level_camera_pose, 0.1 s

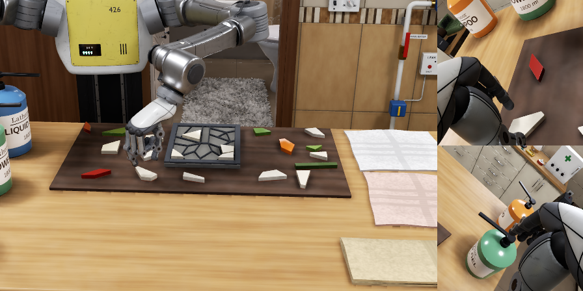R -526 413 1429, 0 100 0, 14 0 -99, 104, tips 9 -10 133, 25 112 135, 7 113 135, -11 113 131. L -167 674 1338, 0 100 1, 79 -1 61, 21, tips 14 -25 134, 17 -77 135, 7 -47 80, -11 -44 71. Base. Camera 733, 1 43 90, 100 -1 0
R368603607500600500514500401104t500500500i500500500m500500500r500500500 L458668585500600501579499561021t500500500i500500500m500500500r500500500 B500500500

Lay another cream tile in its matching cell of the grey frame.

R369603608500600500514500401104 L458669584500600500579500561021m500499500
